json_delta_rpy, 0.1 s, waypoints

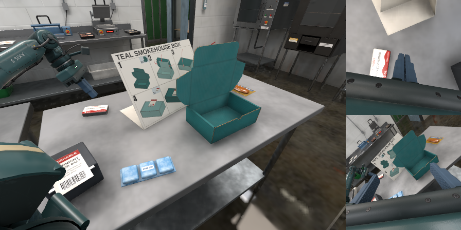R 363 -100 407, 67 67 -31, 58 -74 -33, 110. L 404 590 127, 29 -34 -89, -77 -64 0, 1. Base. Head 31 36. Camera 104 46 412, 69 42 -58, 52 -85 0

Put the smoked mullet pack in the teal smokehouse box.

{"right": {"position": {"x": -0.1, "y": -0.2, "z": -0.6}}, "left": {"position": {"x": 0.5, "y": 3.7, "z": -0.9}, "rotation": {"roll": -0.2, "pitch": 0.1, "yaw": -0.1}, "grip": 0.36}, "base": {"forward": 0.4, "left": -0.4, "turn_left": 0.0}, "head": {"pan": -0.3, "tilt": 0.0}}
